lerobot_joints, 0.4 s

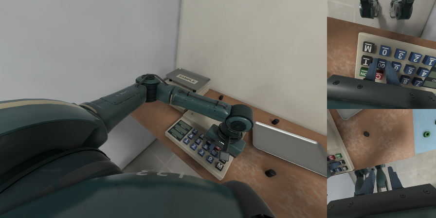R joints 94 71 -75 134 -76 102 76, 311 -260 214, 1 0 -100, -20 -98 0, 34. L joints 77 13 -90 100 78 -90 77, 376 -23 58, -2 0 -100, 19 98 -1, 22. Torso joints 383. Base. Camera 97 45 495, 60 39 -70, 55 -84 0
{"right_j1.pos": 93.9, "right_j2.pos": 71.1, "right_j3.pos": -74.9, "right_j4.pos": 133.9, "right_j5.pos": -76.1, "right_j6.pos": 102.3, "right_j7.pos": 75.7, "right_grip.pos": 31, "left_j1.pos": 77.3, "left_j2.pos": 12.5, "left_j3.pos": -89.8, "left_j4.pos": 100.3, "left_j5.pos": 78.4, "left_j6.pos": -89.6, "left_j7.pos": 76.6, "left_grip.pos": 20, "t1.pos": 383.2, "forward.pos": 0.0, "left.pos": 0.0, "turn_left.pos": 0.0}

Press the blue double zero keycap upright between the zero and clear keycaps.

{"right_j1.pos": 93.8, "right_j2.pos": 71.0, "right_j3.pos": -74.9, "right_j4.pos": 133.4, "right_j5.pos": -76.1, "right_j6.pos": 102.3, "right_j7.pos": 75.4, "right_grip.pos": 31, "left_j1.pos": 76.0, "left_j2.pos": 12.5, "left_j3.pos": -90.6, "left_j4.pos": 99.3, "left_j5.pos": 77.4, "left_j6.pos": -88.3, "left_j7.pos": 75.8, "left_grip.pos": 9, "t1.pos": 382.1, "forward.pos": 0.0, "left.pos": 0.0, "turn_left.pos": 0.0}
